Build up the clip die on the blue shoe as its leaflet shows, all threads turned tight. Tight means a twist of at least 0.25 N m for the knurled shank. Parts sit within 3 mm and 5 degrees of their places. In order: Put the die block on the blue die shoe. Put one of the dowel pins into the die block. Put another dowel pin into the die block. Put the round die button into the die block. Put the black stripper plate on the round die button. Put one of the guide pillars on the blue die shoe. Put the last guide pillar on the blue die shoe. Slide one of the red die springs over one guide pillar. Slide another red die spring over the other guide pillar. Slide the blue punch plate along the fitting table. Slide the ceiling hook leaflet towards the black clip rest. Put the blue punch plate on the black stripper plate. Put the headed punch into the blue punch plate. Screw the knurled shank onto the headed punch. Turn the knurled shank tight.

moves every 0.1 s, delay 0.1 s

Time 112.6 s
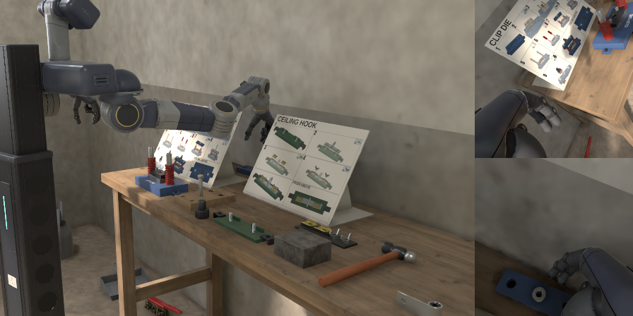C514 R516603742460590515575523562068t515505624i524588626m506588625r490541565l478539560e487568647 L347590777500600500400500498046t515484624i524423625m506423625r490460566l479461560e283580728

R499528503
R499528503501500499500
R499524503501500498500e497510501
R500521503502500498500e498508500
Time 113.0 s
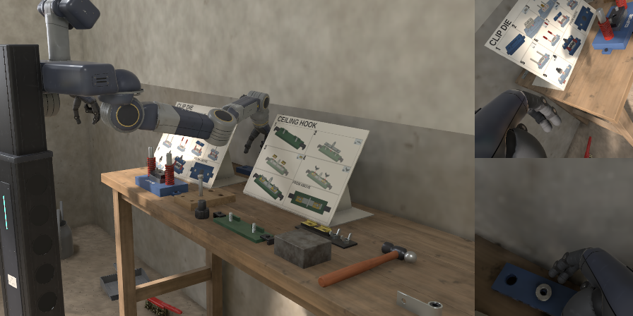C514 R516616744460590516575522562068t515505624i524588626m506588625r490541565l478539560e485575647 L347590777500600500400500498046t515484624i524423625m506423625r490460566l479461560e283580728

R501520503503500497500
R501519502503500496500
R500516501503500496500
R500513501503500496500
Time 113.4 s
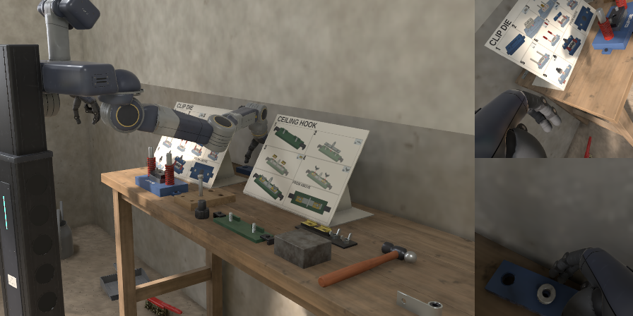C514 R516625746465592519576516563068t515505624i524588626m507588625r490541565l478539560e484579647 L347590777500600500400500498046t515484624i524423625m506423625r490460566l479461560e283580728

R501508500
hold
hold
R504503499502501498500m500502500
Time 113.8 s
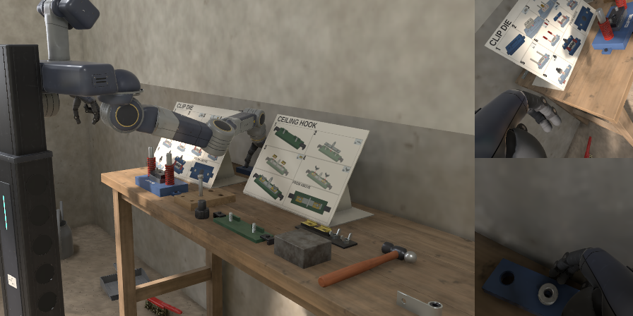C514 R516627747468592521576512564067t515505624i524588626m507587625r490541565l478539560e484582645 L346590777500600500400500498046t515484624i524423625m506423625r490460566l479461560e283580728

R507505500504501496500
R508507500504500495500m499504500
R507507500504500496500m499506500
R505510501503500497500m499509500
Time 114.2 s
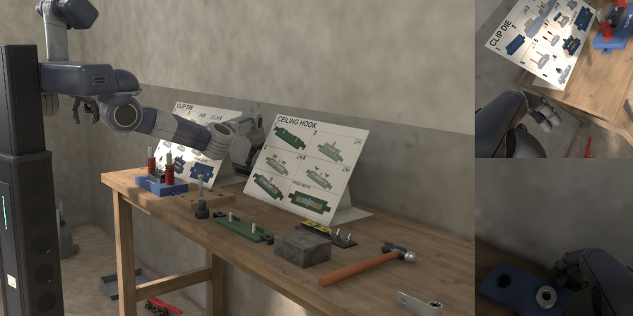C514 R518629747475593527577502564065t515505624i524588626m507583626r490541565l478539560e484585643 L346589776500600500400500498046t515484624i524423625m506423625r490460566l479461560e283580728

R504512502501500499500m498510499
R503513502500500500500m498510499
R503512502m498511499
R503514502m499512499
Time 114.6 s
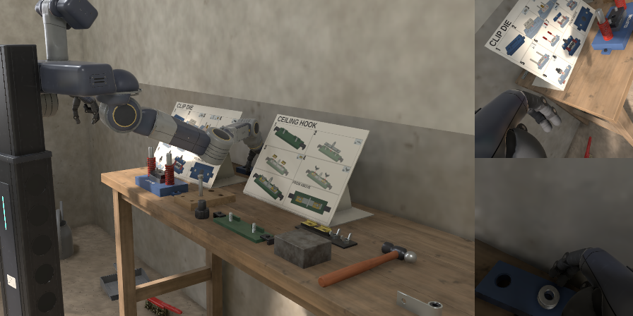C514 R518632748480593532577495563065t515505624i524588626m506583625r490541565l478539560e483588641 L346589776500600500400500498046t515484624i524423625m506423625r490460566l479461560e283580729

R503515502m499513499
R504512501m499511498
hold
Ri499499500
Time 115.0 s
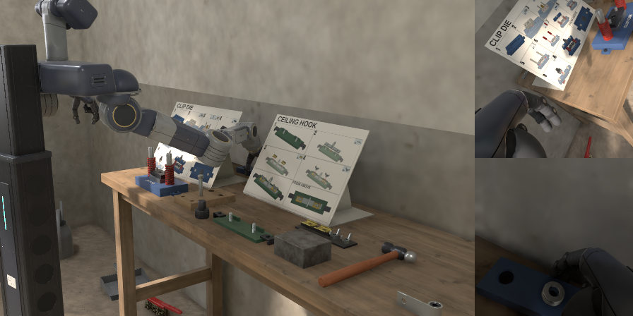C514 R517634748481593532578494563069t515505624i524589626m506589626r490541565l478539560e483590641 L346589776500600500400500498046t515484624i524423625m506423625r490460566l479461560e283580729

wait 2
R505504499m499508498
R503504498
R502504497
R501504496i500497499
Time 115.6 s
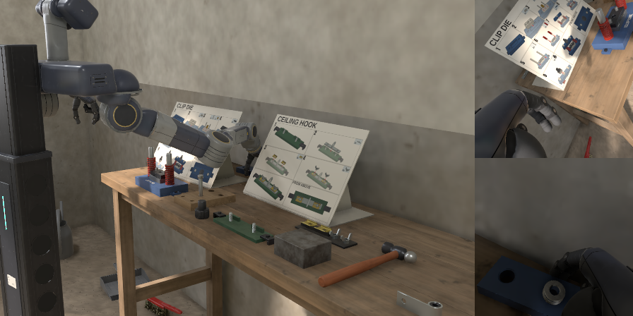C514 R516634748480593532578495563070t515505624i524590625m506591625r490541565l478539560e483590640 L346590777500600500400500498046t515484624i524423625m506423625r490460566l479461560e283580729

Ri500496500m499505499
R501504496m498503499
Ri500494500m498502499
Rm499500500
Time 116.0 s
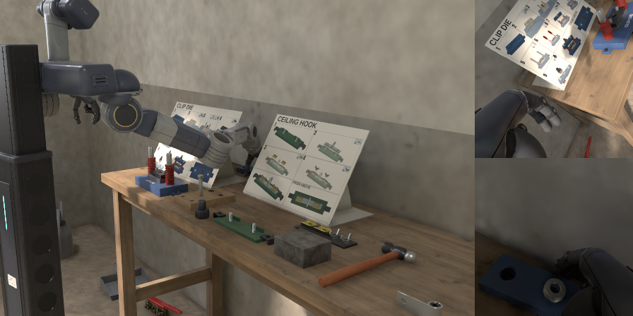C514 R516635748479593531577496563072t515505624i524592625m506593624r490541565l478539560e483591639 L347590777500600500400500498046t515484624i524423625m506423625r490460566l479461560e283580729

Ri499492500m499500500
Ri499492501m499499500
R501501497499500502500t500505500i499494501m500501500
R501502497t500506500i499496501m500500501
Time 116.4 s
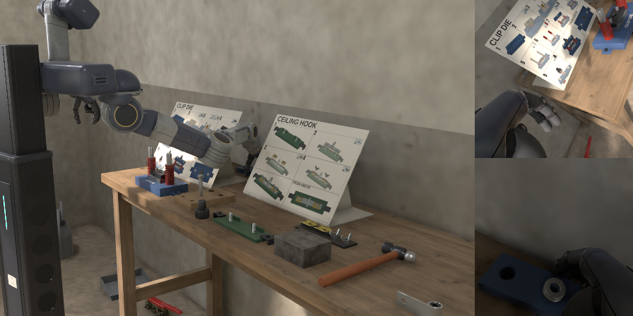C514 R516635748479593531577496564071t515505624i524592625m506592625r490541565l478539560e483591640 L347590777500600500400500498046t515484624i524423625m506423625r490460566l479461560e283580728

R501503497i499497500
Rt500505500i500498500
hold
Rt500504500
